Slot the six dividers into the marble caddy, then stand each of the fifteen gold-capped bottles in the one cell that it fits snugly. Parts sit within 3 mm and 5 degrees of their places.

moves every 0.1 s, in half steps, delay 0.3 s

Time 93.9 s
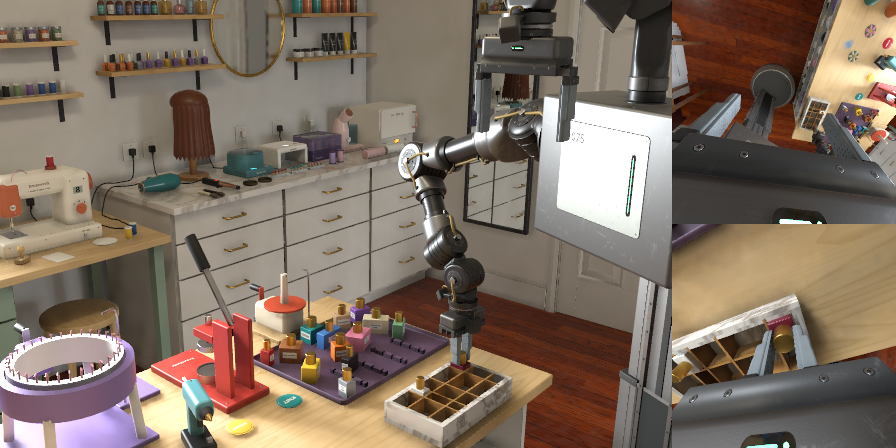C517 R571702646501600500577500564028e551591694 L560540496501600500426500568110e622472469

R500466500
R498450499499500502500
R496448499
R481456495500498500500
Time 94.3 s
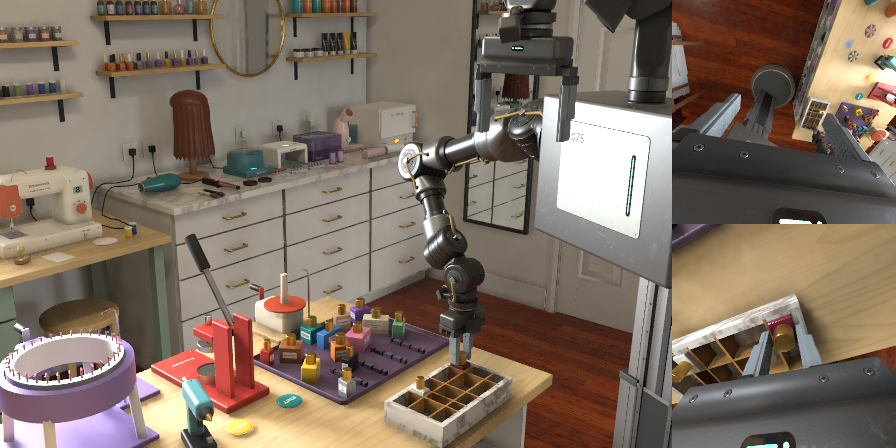C517 R571701646501600500577500564033e551590694 L560540496501600500426500568110e622472469

R453468491500494500500
R427482485500494500503e465482482
R405494480501494498500
R391502476501492498500
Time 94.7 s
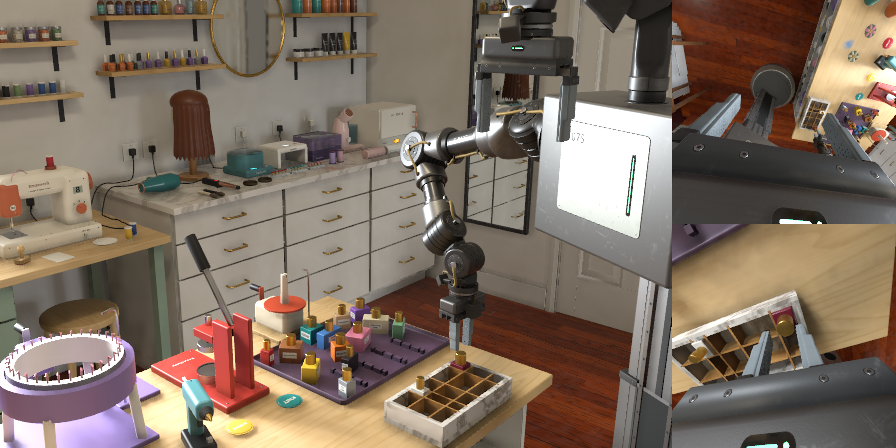C517 R570691645500600499576500564033e552584697 L561540496500600500426500568110e622472469

R386510475502492501500
R388514477502494501500
R386516475500494500500
R386516475500494500500
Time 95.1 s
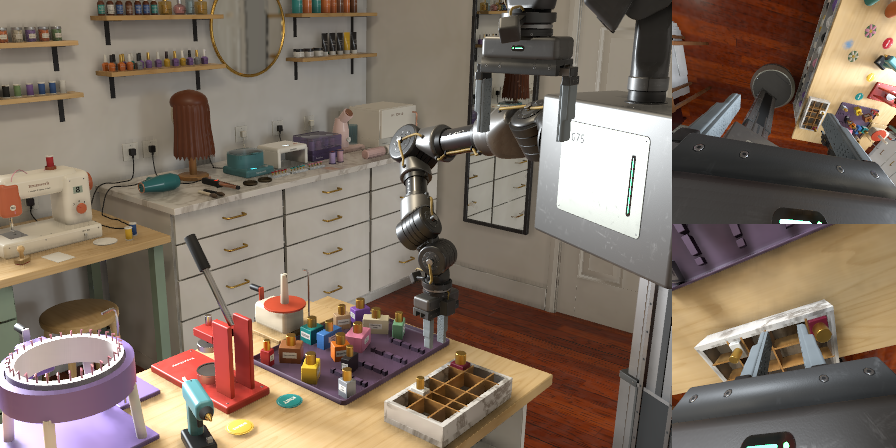C517 R552689642500600499573500568036e544581693 L560540496501600500426500568110e622472469

R386516475500492500500e455506448
R389516478502492501500e454506445
R395514477502494501500e459506446
R413510481502494501500
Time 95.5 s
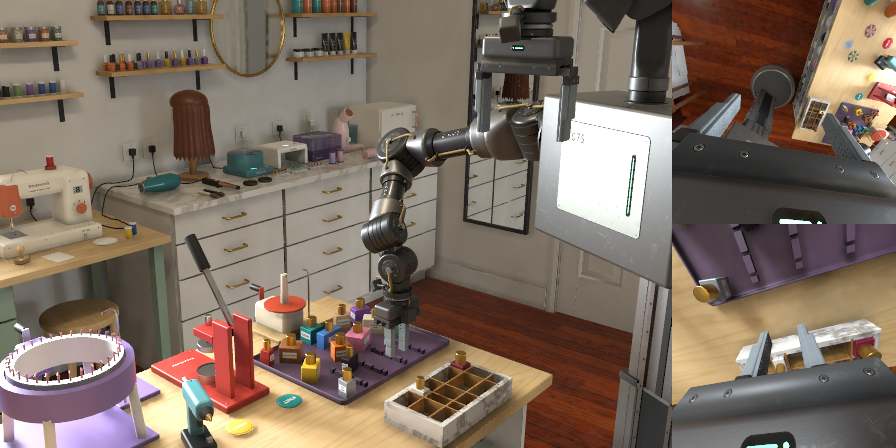C517 R529693637500600500570500571036e536583684 L561540496500600500426500568110e622472469

R434506486499494502500
R461502491
R483500496
R496500499502498501500
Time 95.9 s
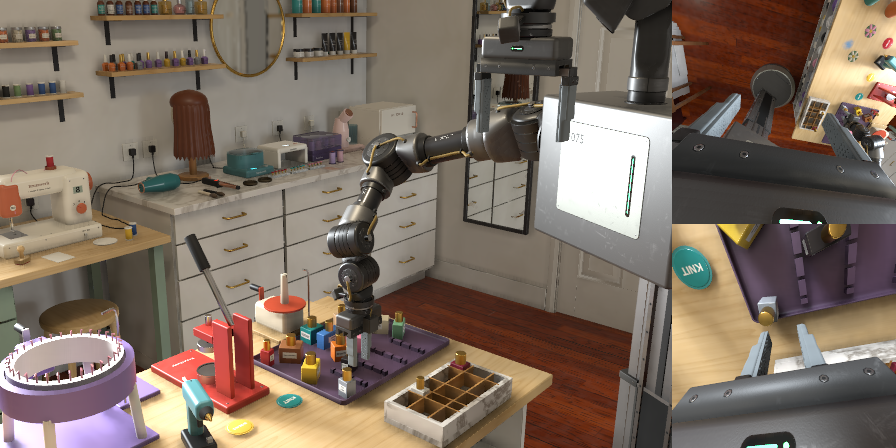C517 R508696633501600500566499575036e527584673 L560540496501600500426500568110e622472469

hold
hold
R502518504
R502538507
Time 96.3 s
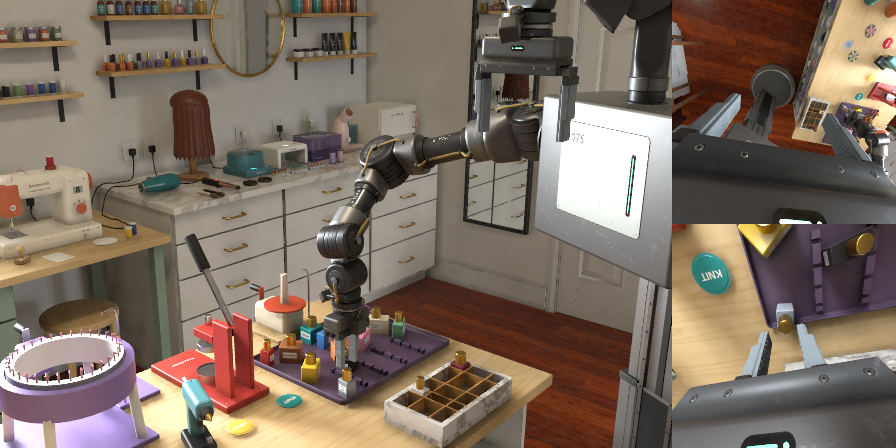C517 R502696631500600500565500576036e526585671 L560540496501600500426500568110e622472469

R502544504
R500538500
R500524500
R502512501
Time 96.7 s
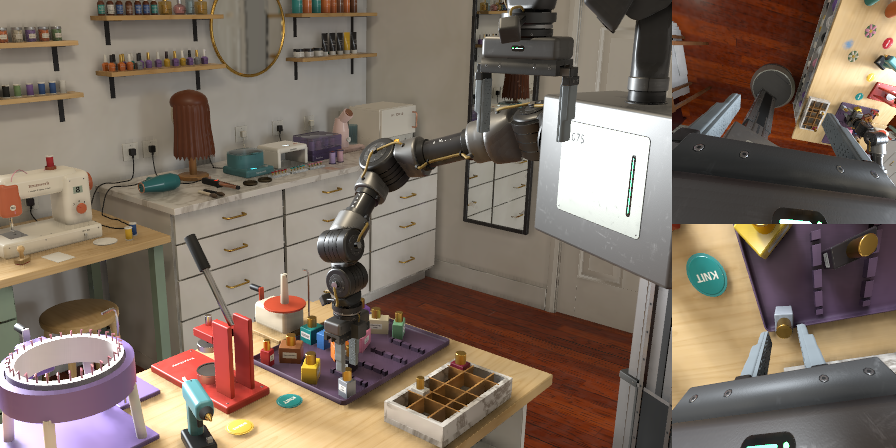C517 R502700632500600500564500576036e526587670 L560540496501600500426500568110e622472469

hold
R501500498
R501500498500500500464
hold
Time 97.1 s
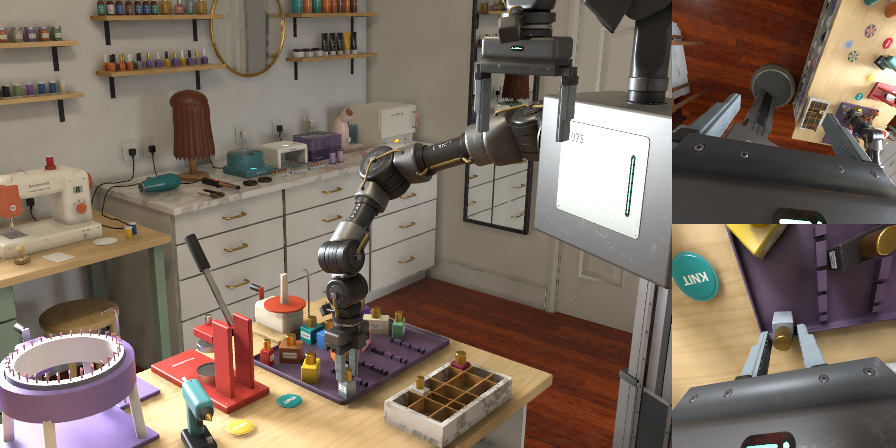C517 R502705632500600500564500577036e526591668 L560540496501600500426500568110e622472469

hold
hold
R500496500
R500476500
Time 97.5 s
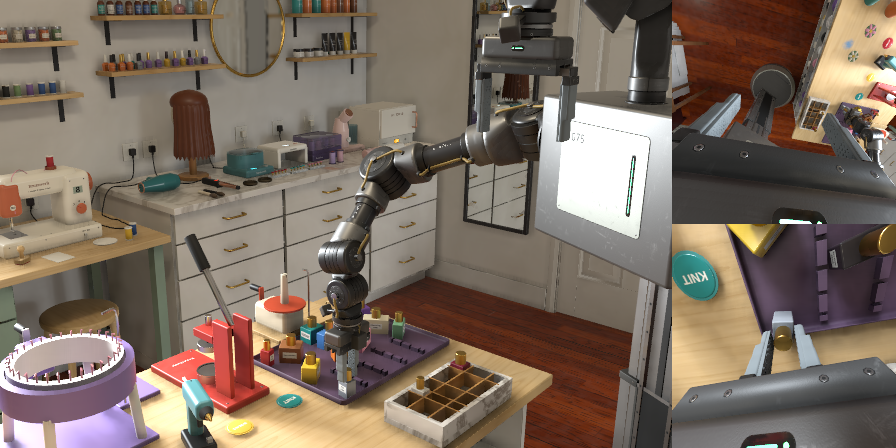C517 R502705632500600500564500577022e526591667 L560540496501600500426500568110e622472469

R500454500500502500500
R510444500500512500500
R526444500500522500500
R545452498500532500500e514472534
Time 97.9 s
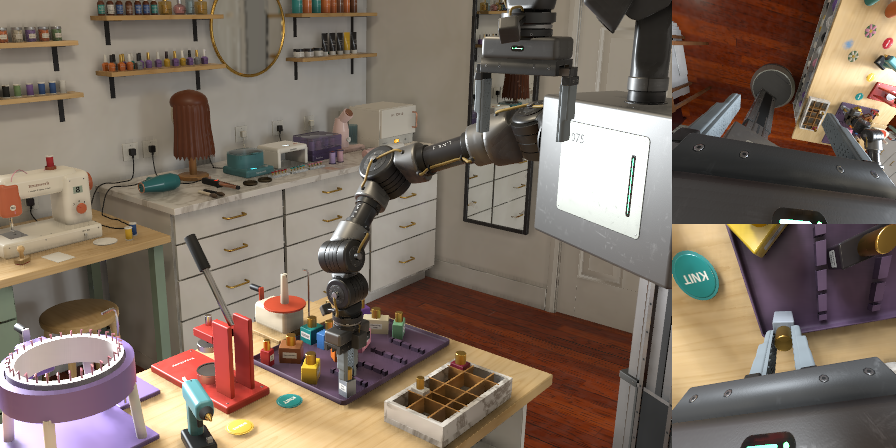C517 R503704632500600500564500577021e526590668 L560540496501600500426500568110e622472469

R564462497498538499500e516476534
R579472497498540499500e522488533
R589476497501542498500
R595480497501542498500
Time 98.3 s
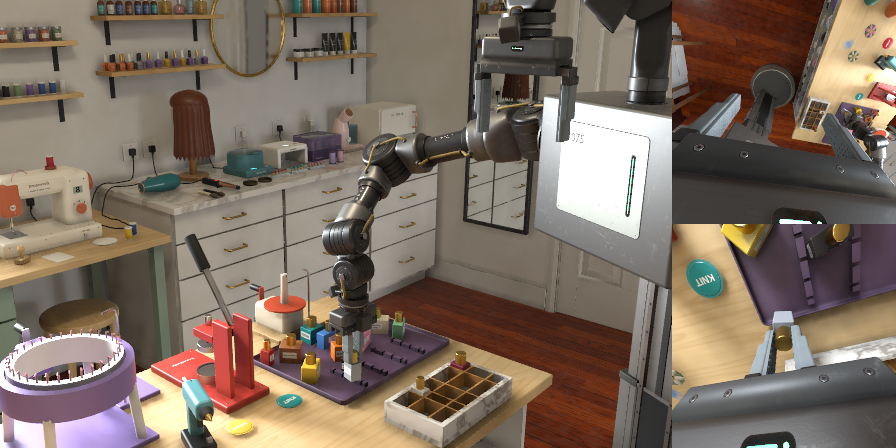C517 R507693632499600500574500567021e528584674 L560540496501600500426501568110e622472469

R599482498498540499500
R604484499498540499500
R606484496500540500500
R606486496501542498500
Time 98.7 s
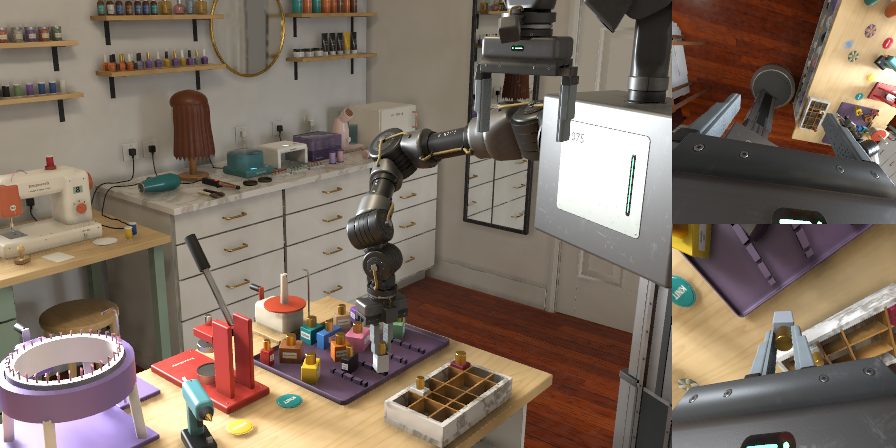C517 R525688631500600500591500542021e532582681 L560540496501600500426501568110e622472469

R606488496501542498500e503518500
R606490496498542499500e503522493
R603492496500540500500e502534488
R602494497500540500500e501542480
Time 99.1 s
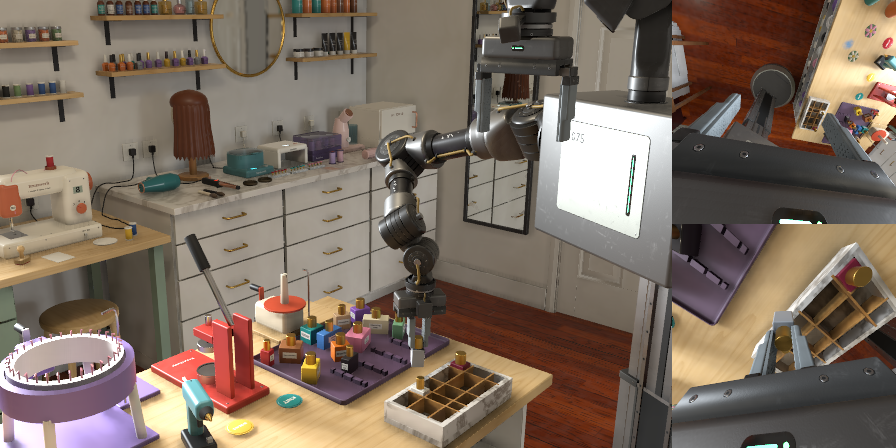C517 R546684631499600500599501515021e537585685 L561540496501600500426500568110e622472469

R598498496500540500500
R592502497500542497500
R584506498500542497500
R571514498501540498500
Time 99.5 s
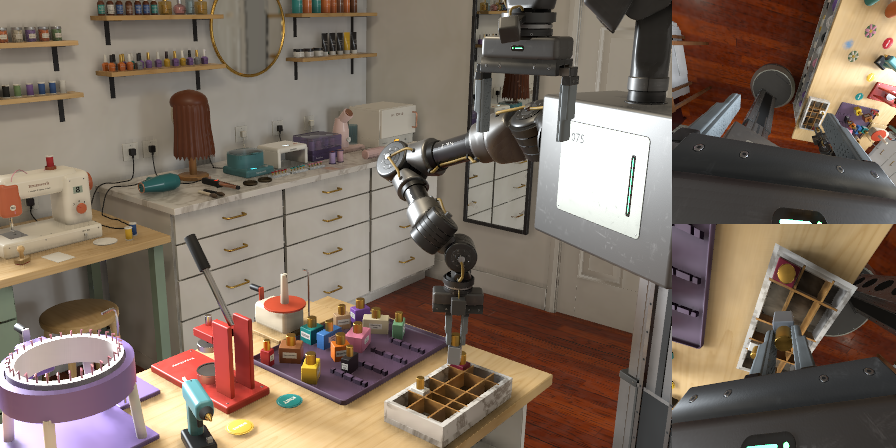C517 R567683630499600500599501486021e537591682 L560540496501600500426500568110e622472469

R557522497500536500500
R535528498500526500500
R517530501500516500500
R504520501
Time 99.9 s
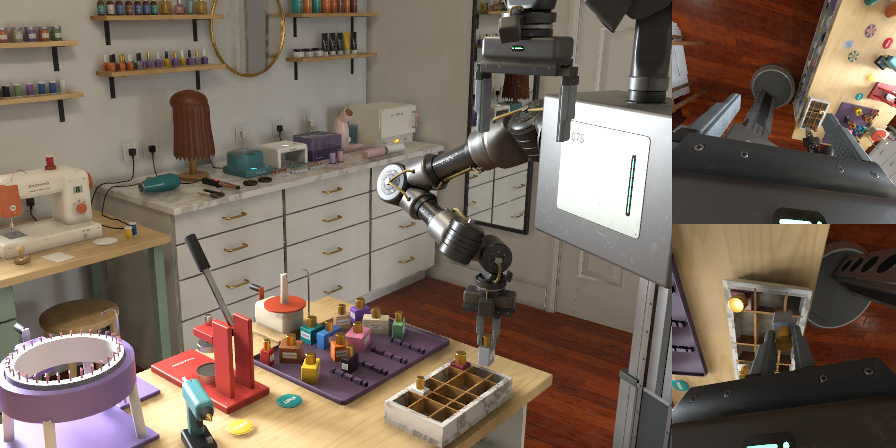C517 R584684630500600500591500458021e537602674 L560540496501600500426500568110e622472469

R499506502
hold
hold
hold
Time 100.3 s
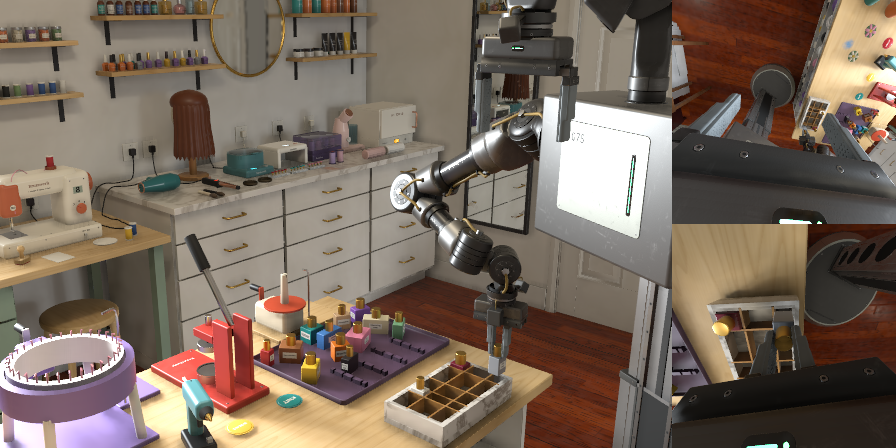C517 R589690630500600501584500446021e546607681 L561540496501600500426500568110e622472469

hold
R500510500500502500500
R500520500
R500528500e543506529
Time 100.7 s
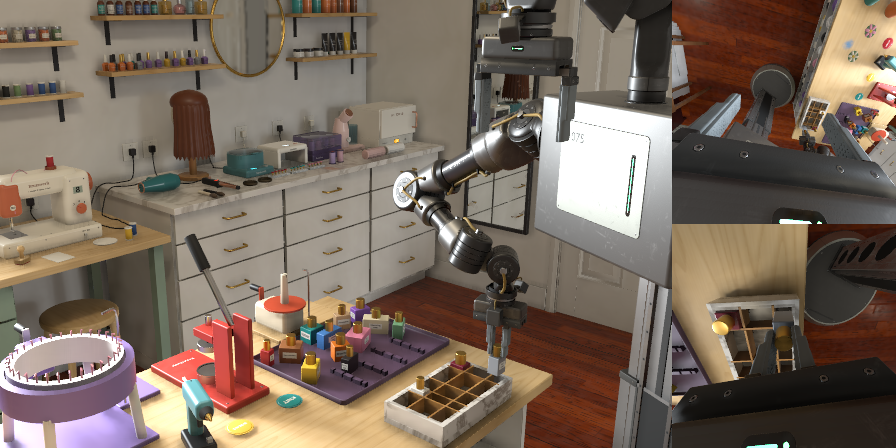C517 R589689629500600500585500447021e547606682 L560540496501600500426500568110e622472469

R498530499
R498534499
R498538499
R500532500
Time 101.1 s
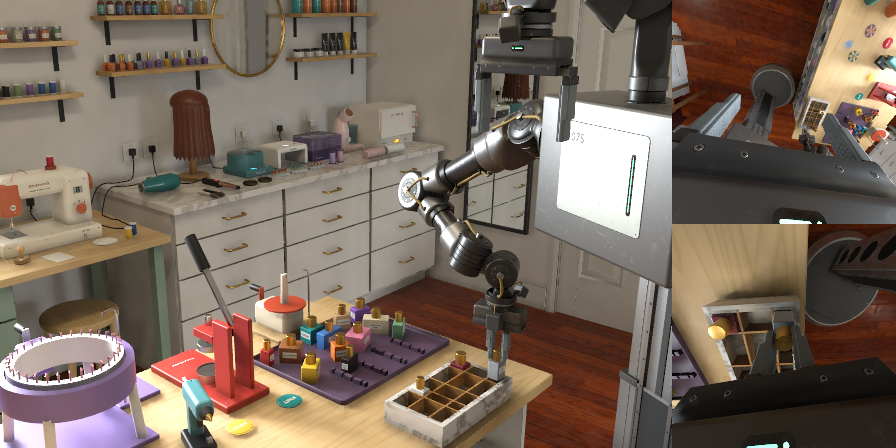C517 R589693629500600500584500446021e552607685 L560540496501600500426500568110e622472469

R498524499
R498512499
hold
hold
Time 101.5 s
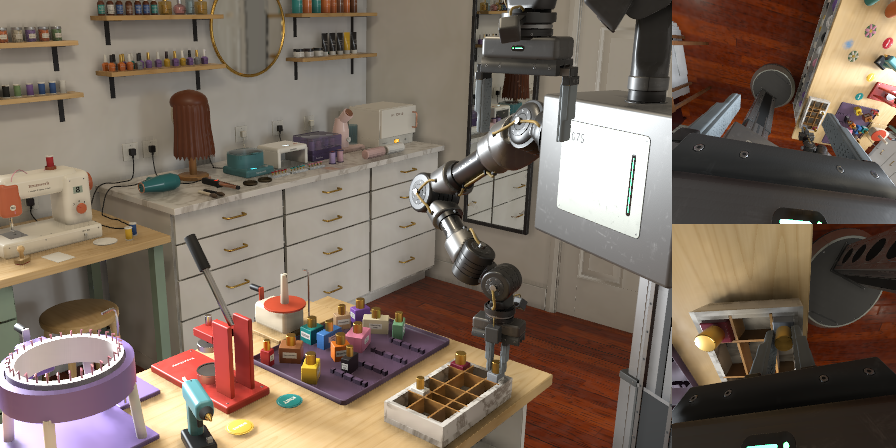C517 R589701630500600500584500446021e558609688 L561540496501600500426500568110e622472469

hold
hold
R502500501500500500510
R502500501500500500508
hold
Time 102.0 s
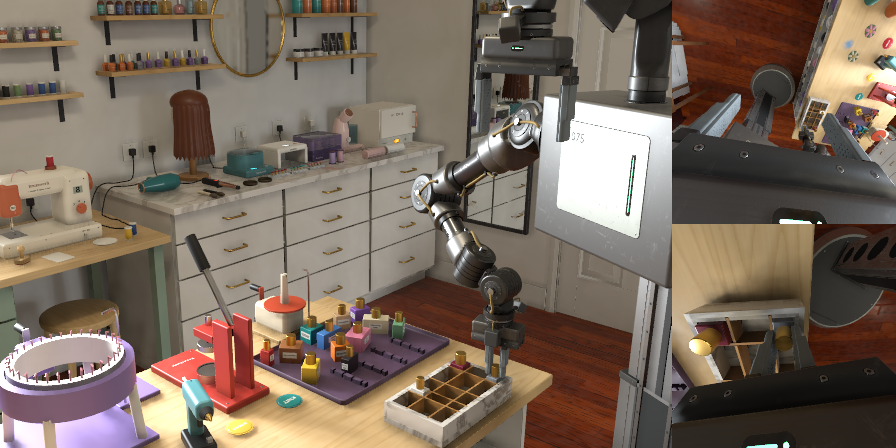C517 R589702629500600500584500446021e559609688 L560540496501600500426500568110e622472469

hold
R501496498
R501476498
R501454498
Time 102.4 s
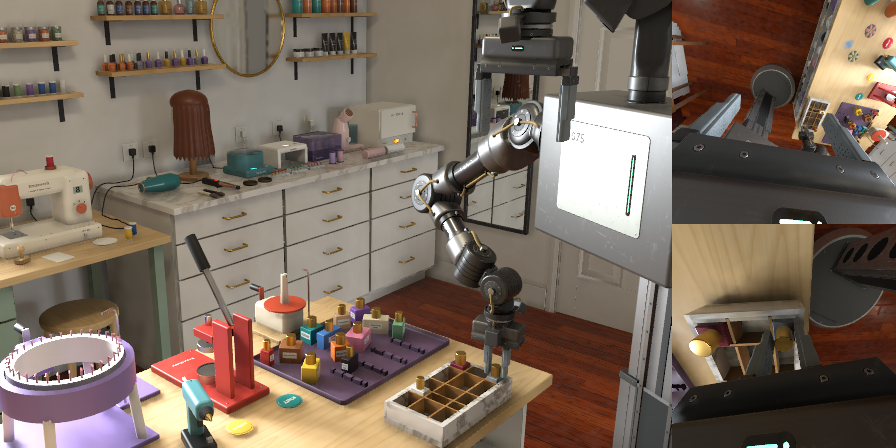C517 R589702630500600500584500446029e559609689 L560540496501600500426500568110e622472469

R500440500
R497440500
R481452508
R461466517502500501503
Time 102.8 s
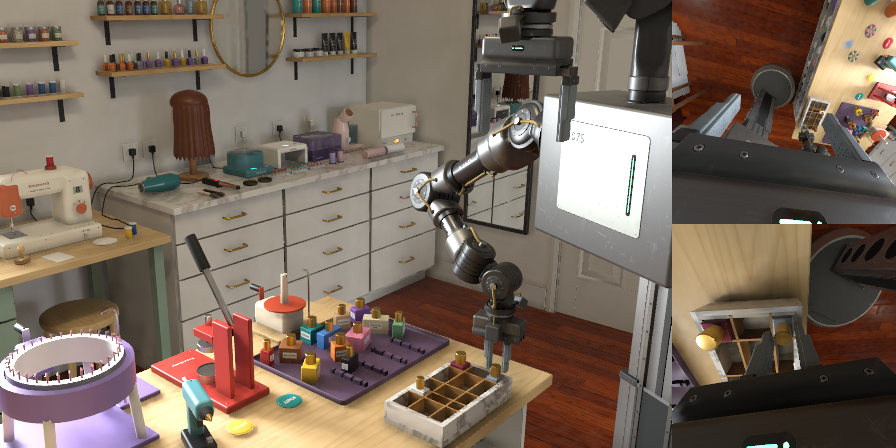C517 R589697629500600500584500446029e557608688 L561540496501600500426500568110e622472469

R436482528
R415492539
R398502544
R394508543
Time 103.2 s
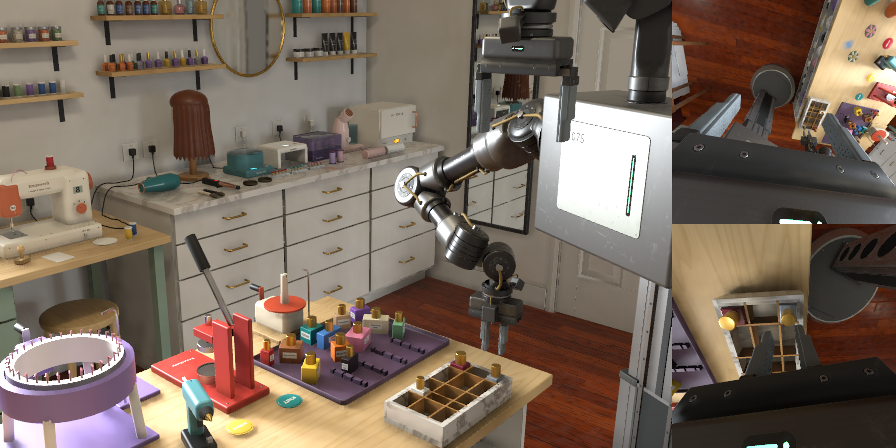C517 R585687630500600500584500446029e548603684 L560540496501600500426500568110e622472469

R391512540
R389514542
R392516542
R392516544
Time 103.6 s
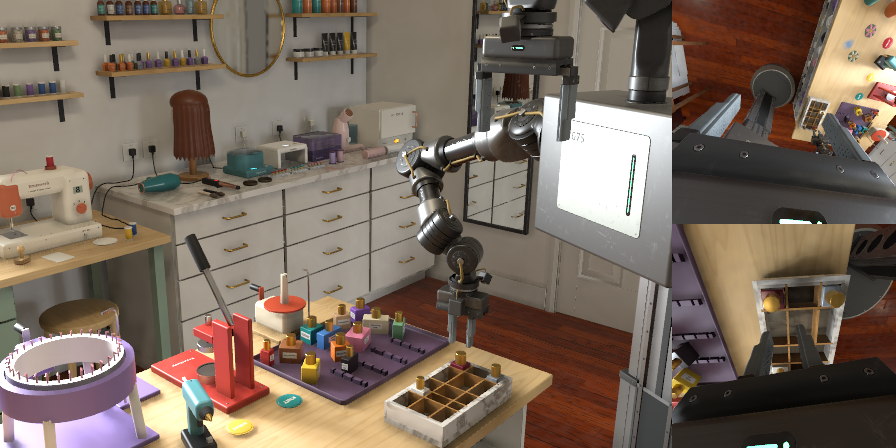C517 R566687639500600500584500446032e550589694 L561540496500600500426500568110e622472469

R391516543
R394518543
R392518542e477500484
R392518542e472506477
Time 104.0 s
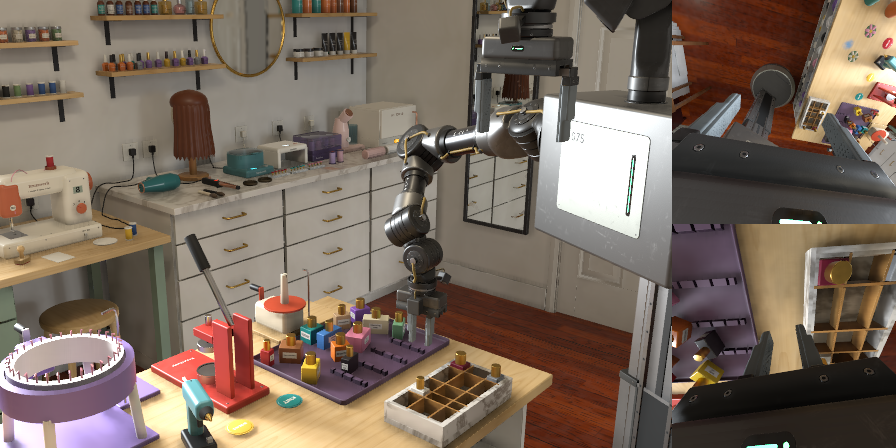C517 R544690647500600500584500446032e550582697 L560540496501600500426500568110e622472469

R396514540e472510475
R406512537e473512473
R425508529
R447504521
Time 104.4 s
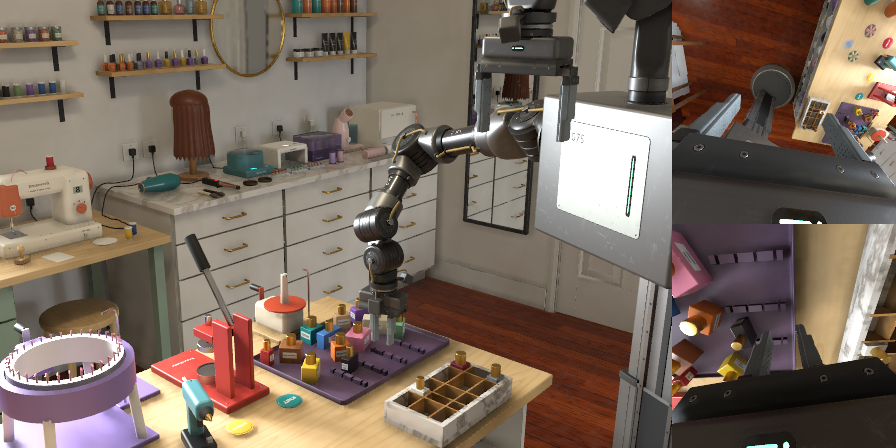C517 R521694656500600500584500446032e546582694 L560540496500600500426500568110e622472469

R473500511
R492500504
hold
hold
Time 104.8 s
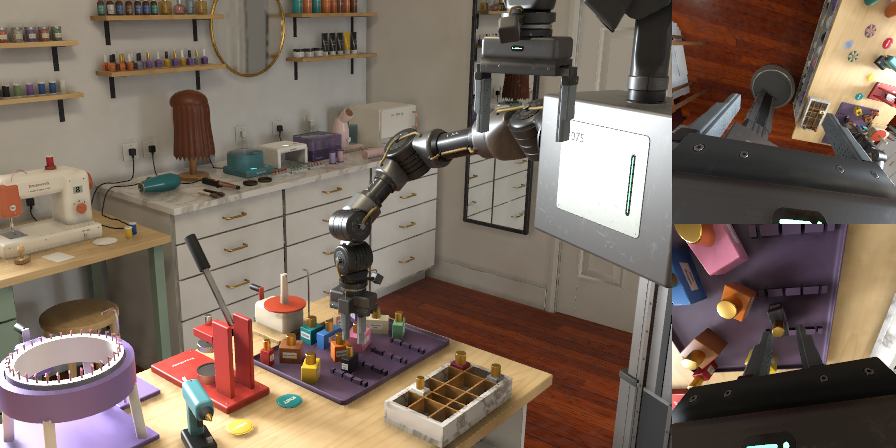C517 R506696663500600500584500446032e542584689 L560540496501600500426500568110e622472469

hold
R500520497
R500538497
R500544497
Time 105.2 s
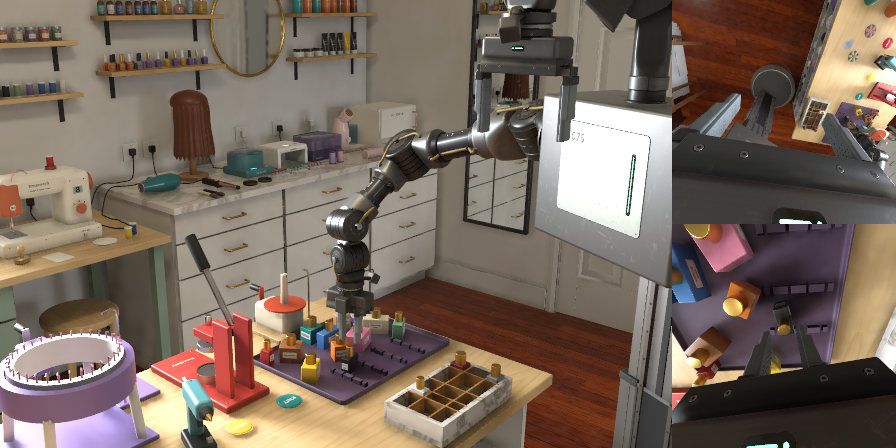C517 R505696663500600500584500446032e541584689 L561540496501600500426500568110e622472469

R498538499
R502526501
R500512500500500500500
hold
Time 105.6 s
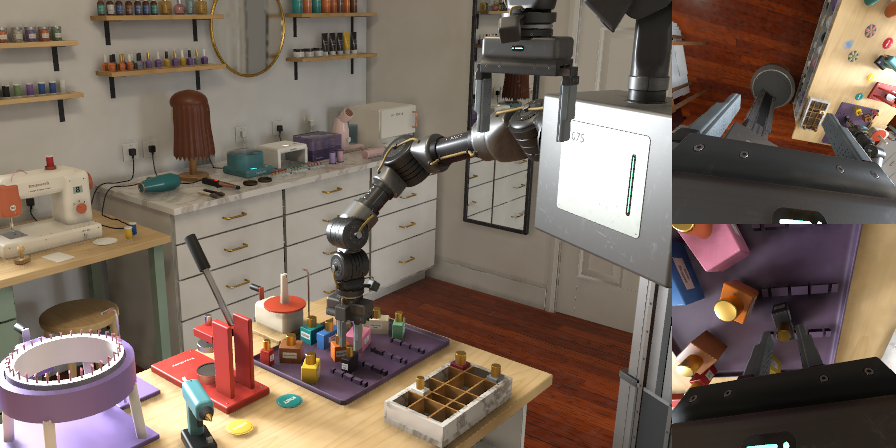C517 R504702663500600500584500446032e540588686 L560540496501600500426500568110e622472469

hold
R502500501
R502500501500500500468
hold
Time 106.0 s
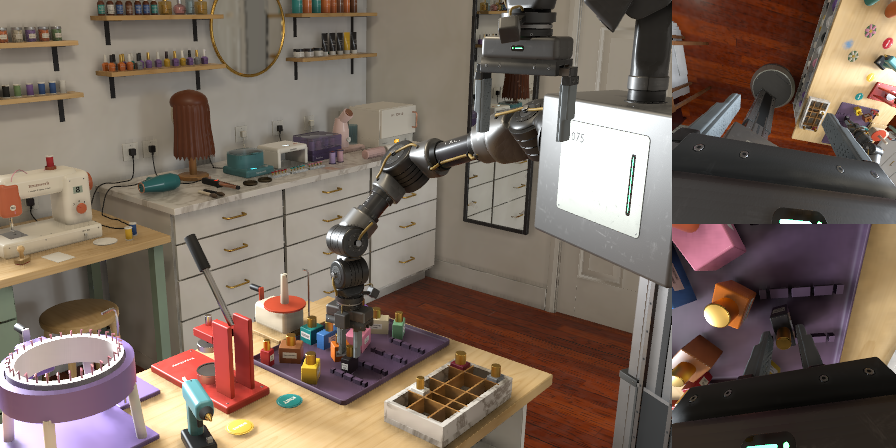C517 R504706662500600500584500446032e540590685 L560540496501600500426500568110e622472469

hold
hold
R500488500
R500466500
R501440496500494500500
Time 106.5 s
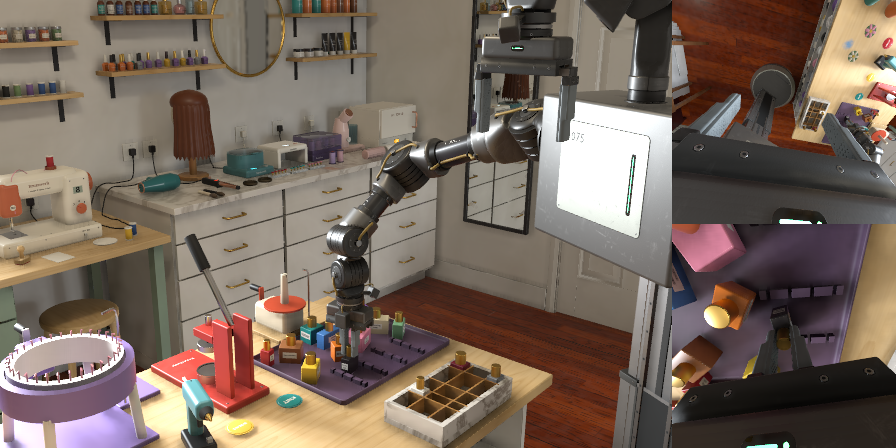C517 R504706663500600500584500446017e540590685 L560540496501600500426500568110e622472469

R507420488500486500500
R518418478500476500500
R532428467500468500500
R542442454501462498500
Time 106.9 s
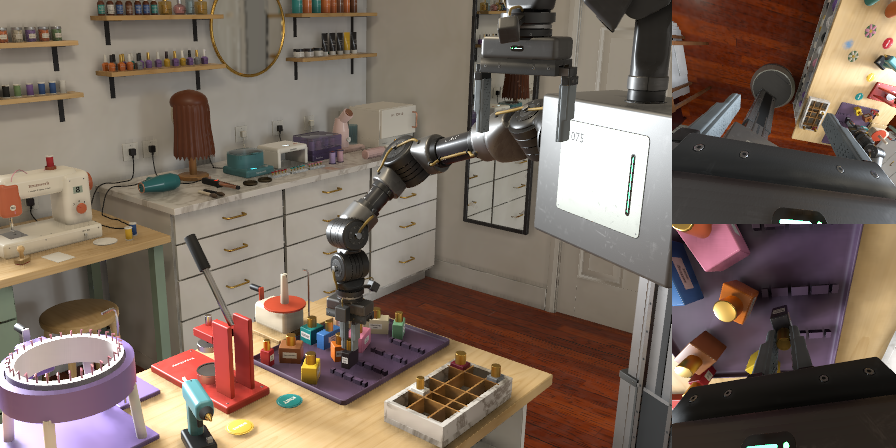C517 R505700663500600500585500447017e541587688 L560540496501600500426501568110e622472469

R547456445501460498500
R550468438498460499500e493490497
R554476436498460499500e489494494
R558478434500460500500
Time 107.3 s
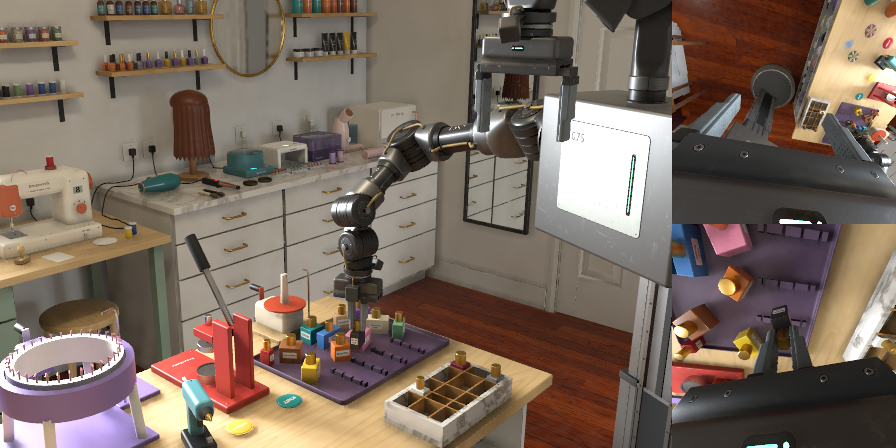C517 R510685656499600500594501466017e543579693 L561540496501600500426501568110e622472469

R562482432501460498500
R561486431501460498500
R560488428500460500500
R559492430500462500500
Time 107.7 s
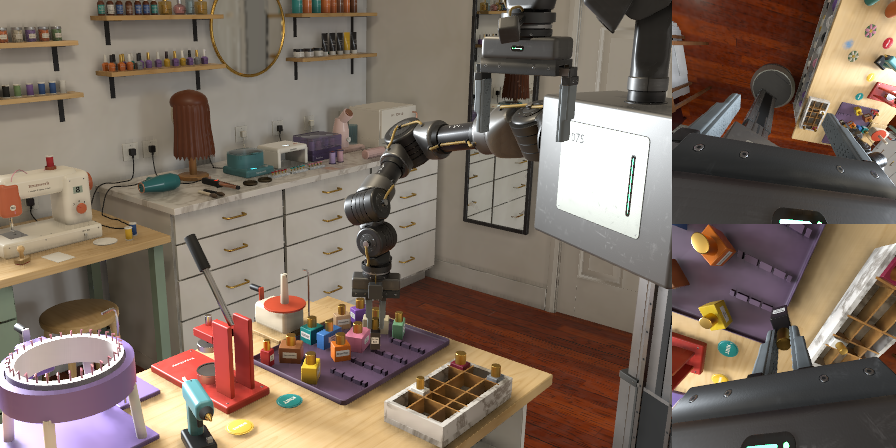C517 R521679643499600500600501494017e542578691 L560540496501600500426501568110e622472469

R560496432498462499500
R558498434500460497500e458530438
R558502434500460500500e449524426
R553510437500462500500e446518413
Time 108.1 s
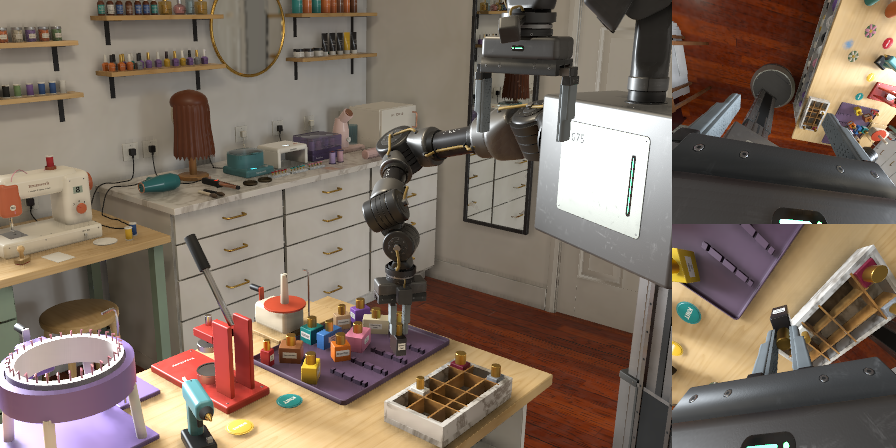C517 R533676629499600500598501522017e536582684 L560540496501600500426501568110e622472469

R551518443500460500500e450516409
R542528451501462498500e463522419
R534542461500466500500e483536438
R524550476500472500500
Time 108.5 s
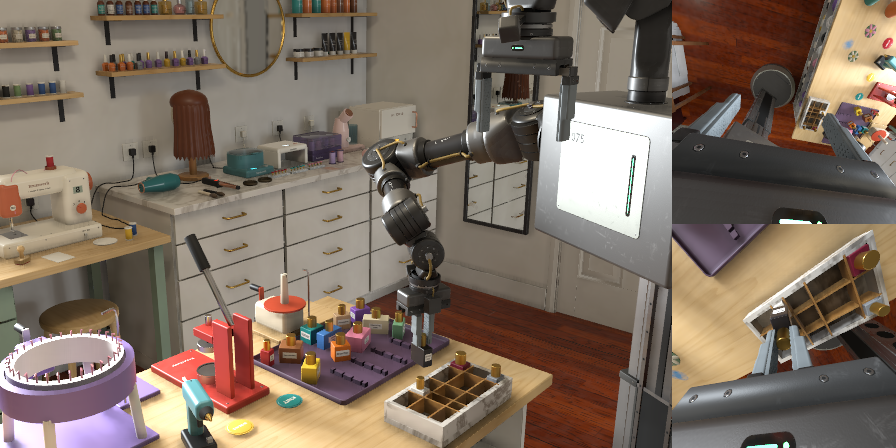C517 R545677616499600500588501548017e526588670 L560540496501600500426501568110e622472469

R512548489500482500500
R504536498
hold
hold
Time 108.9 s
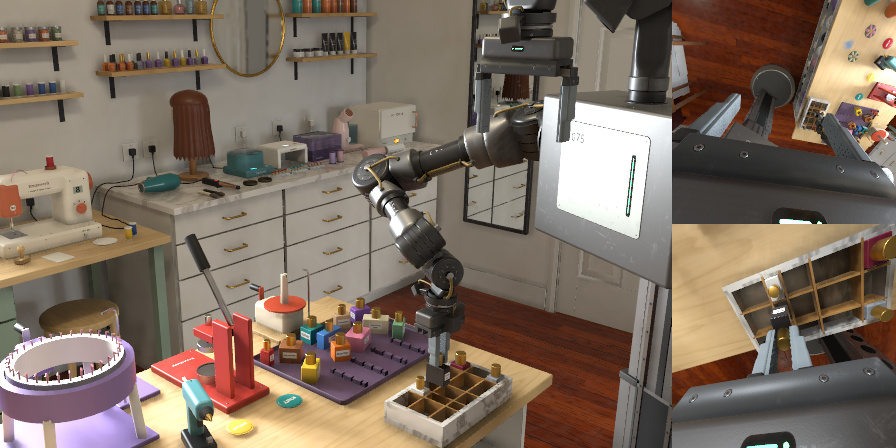C517 R552685607500600500573500568017e522594656 L560540496501600500426500568110e622472469

hold
hold
R500508500500498500500
R500518500
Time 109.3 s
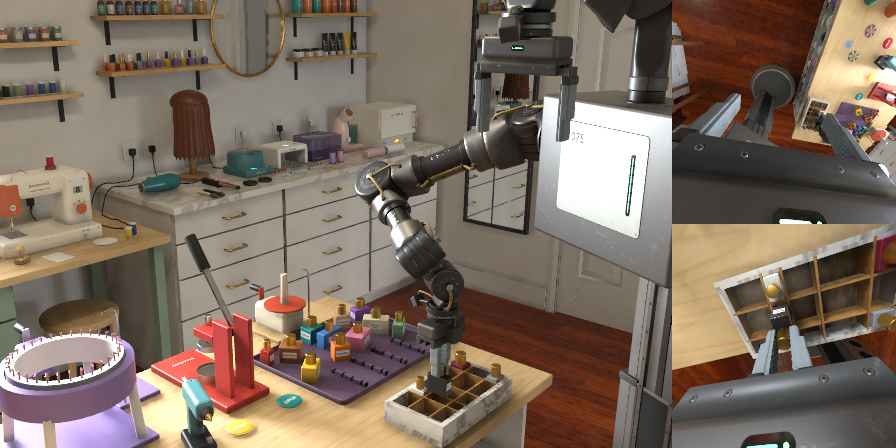C517 R553690607500600500571500570017e523597656 L560540496501600500426500568110e622472469

R500526500
R500532500
R500536500
R501540498
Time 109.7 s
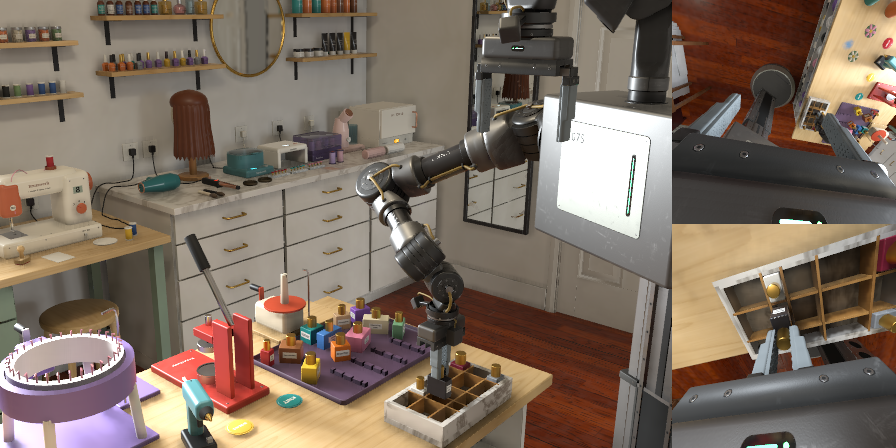C517 R553691607500600501570500571017e524598657 L560540496501600500426500568110e622472469

R500534500
R500526500
hold
R500504500
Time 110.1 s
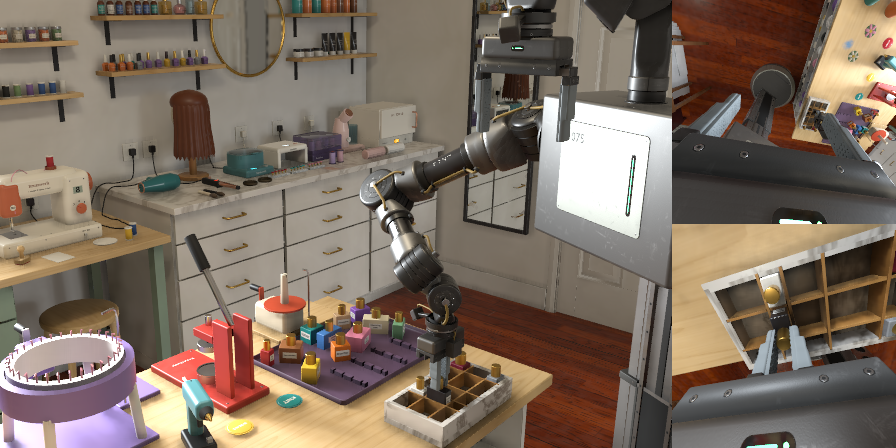C517 R553699607500600501570500571017e526603657 L560540496501600500426500568110e622472469

hold
R502500501
hold
hold
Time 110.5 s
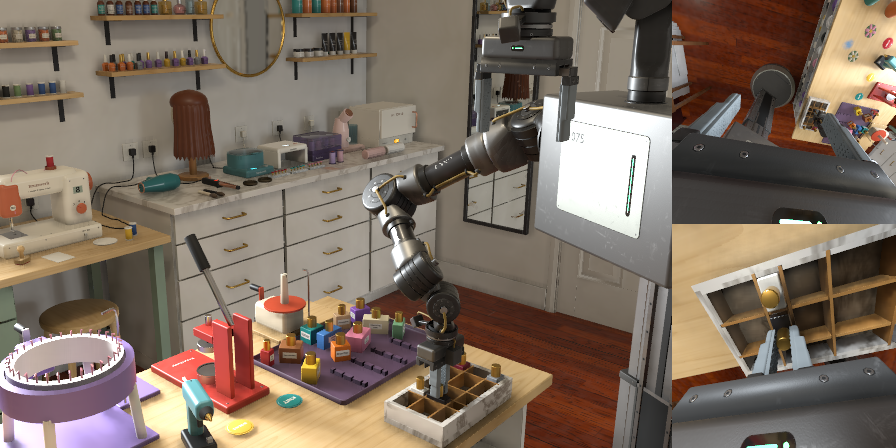C517 R553702607500600500570500571017e528604658 L560540496501600500426500568110e622472469

R500500500500500500510
R500500500500500500508
hold
hold
R500494500
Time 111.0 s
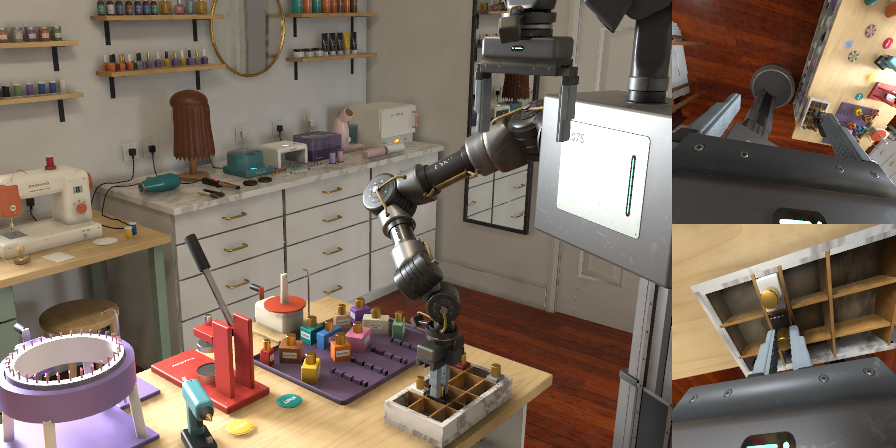C517 R553702607500600500570500571024e528605658 L560540496501600500426500568110e622472469

R500476500
R500454500
R500436500e475462493
R497430503
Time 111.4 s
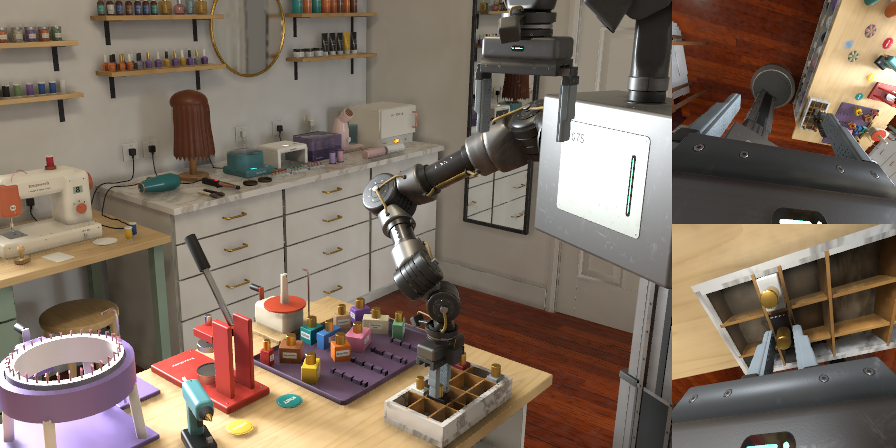C517 R553701607500600500570500571025e528604658 L560540496501600500426500568110e622472469

R487440516
R475454531500500500515
R458472556
R445486579
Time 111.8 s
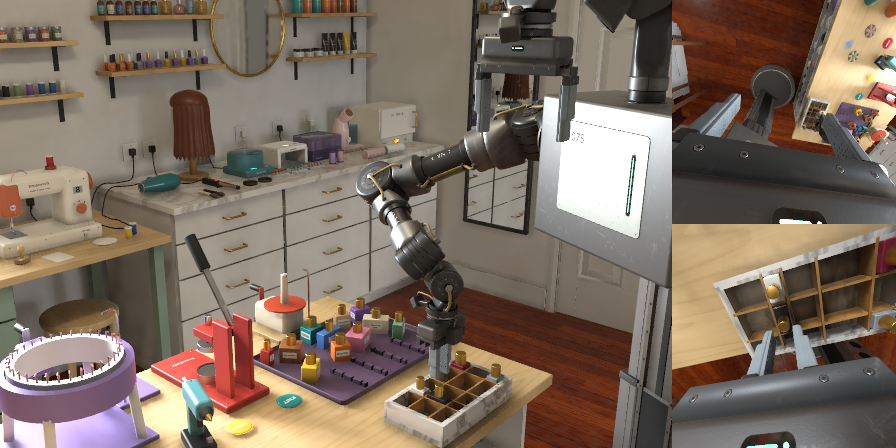C517 R552689608500600500570500571025e524598657 L560540496501600500426500568110e622472469

R433500593
R432508594
R430514593
R432518591
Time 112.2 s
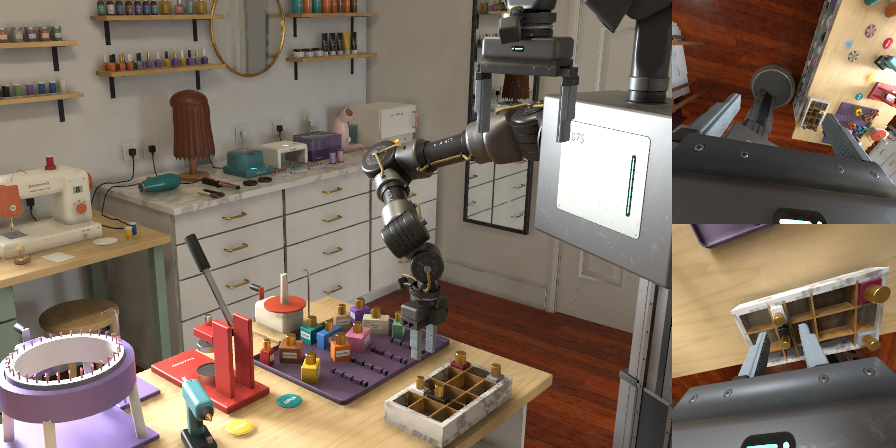C517 R543684620500600500570500571040e527588671 L560540496501600500426500568110e622472469

R432520591e533472542
R432522591
R430522593
R432522594
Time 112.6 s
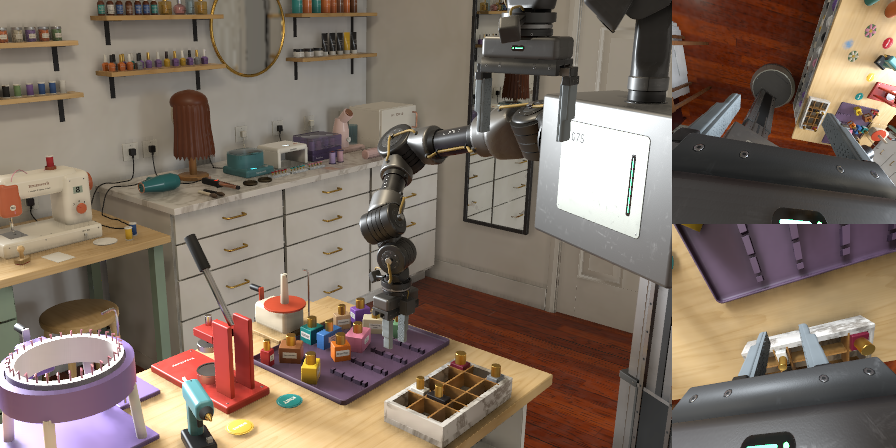C517 R529687639500600500570500571040e538581687 L561540496500600500426500568110e622472469

R432522591
R433522590
R435520587
R440516580
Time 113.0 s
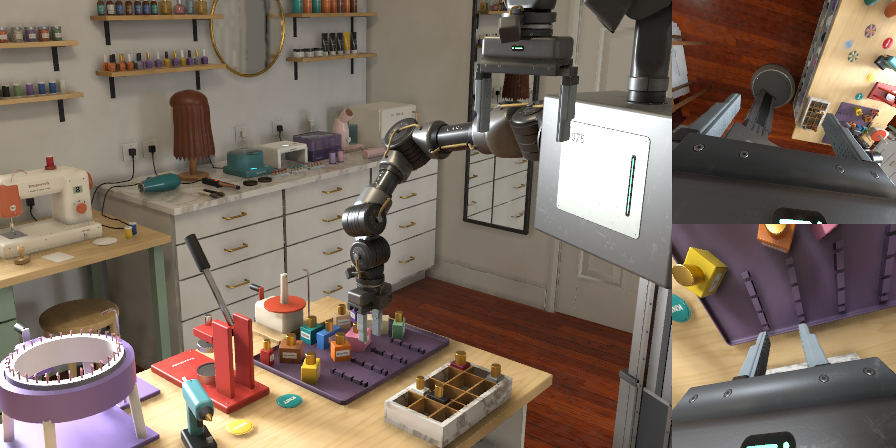C517 R515692658500600500570500571040e542578692 L560540496500600500426500568110e622472469

R452510566
R466504545
R482502522
R495500506
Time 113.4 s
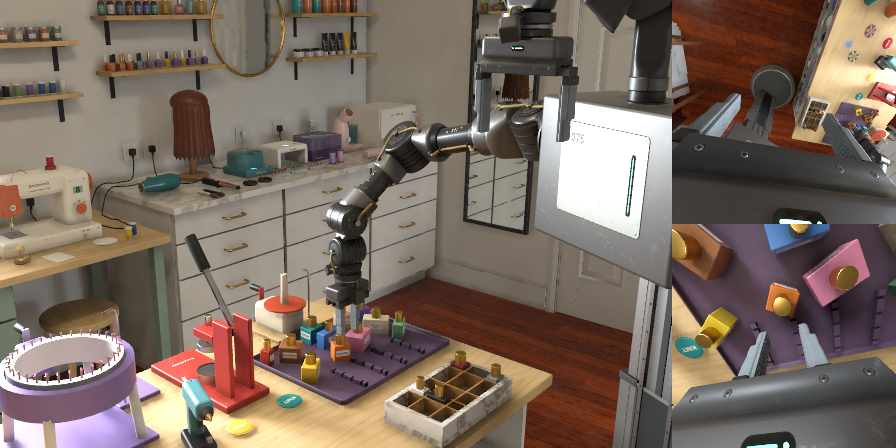C517 R502696676500600500570500571040e541580691 L560540496500600500426500568110e622472469

hold
hold
hold
R500520500e487508487
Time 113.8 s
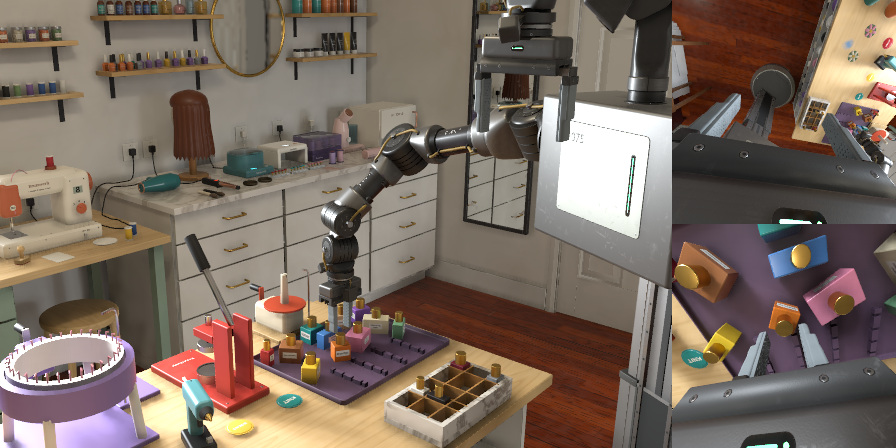C517 R499696680500600500570500571040e540581689 L560540496501600500426500568110e622472469

R500538500e483522479
R498544499
R500536500
R503524500
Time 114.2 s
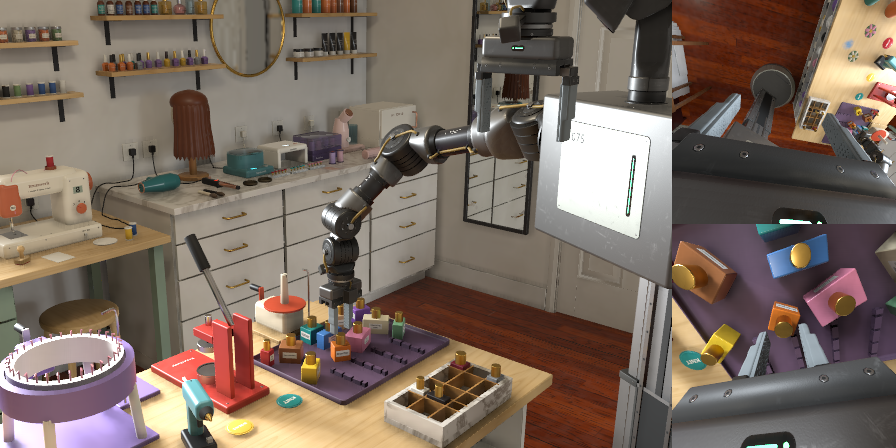C517 R499699680500600500570500571040e539581688 L561540496500600500426500568110e622472469

R503512500
hold
hold
R500500500500500500460
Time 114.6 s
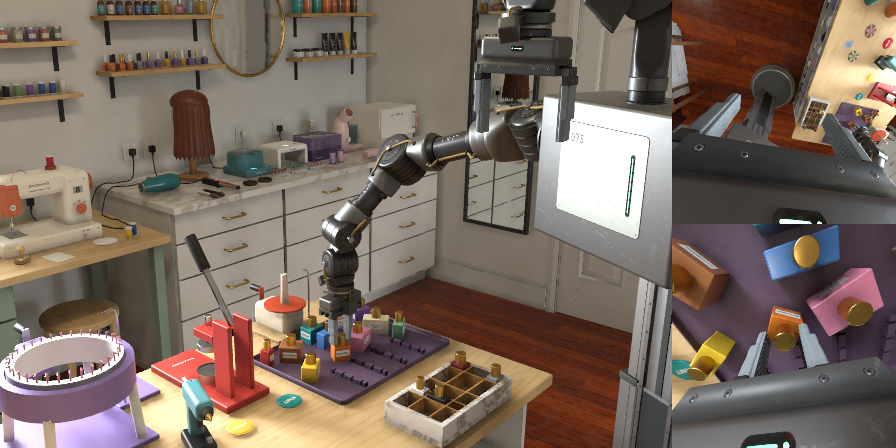C517 R499705680500600500570500571040e538586685 L560540496501600500426500568110e622472469

hold
hold
hold
hold
hold
